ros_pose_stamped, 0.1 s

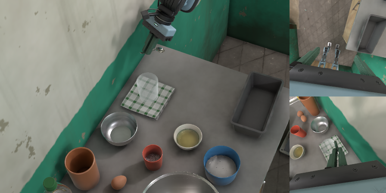R 544 -656 201, 55 -26 -80, -37 -93 5, 7. L 431 -33 279, 0 0 -100, 0 -100 0, 110. Camera 1504 -47 1501, -48 -33 -81, -46 88 -8
right_pose: {position: {x: 0.5445, y: -0.6560, z: 0.2008}, orientation: {x: 0.933, y: -0.169, z: 0.307, w: 0.082}}
right_gripper: {position: 0.0068}
left_pose: {position: {x: 0.4305, y: -0.0332, z: 0.2794}, orientation: {x: -1.000, y: -0.001, z: 0.000, w: 0.000}}
left_gripper: {position: 0.1100}

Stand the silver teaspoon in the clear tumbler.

right_pose: {position: {x: 0.5685, y: -0.6493, z: 0.2159}, orientation: {x: 0.908, y: -0.151, z: 0.381, w: 0.087}}
right_gripper: {position: 0.0000}
left_pose: {position: {x: 0.4305, y: -0.0333, z: 0.2795}, orientation: {x: -1.000, y: -0.001, z: 0.000, w: 0.000}}
